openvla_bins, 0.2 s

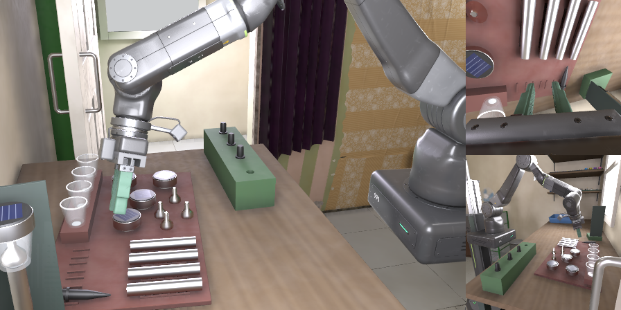R -200 89 847, -15 99 -3, 40 3 -92, 28. Camera 527, 1 -92 -39

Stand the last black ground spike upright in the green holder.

109 145 106 146 147 113 65
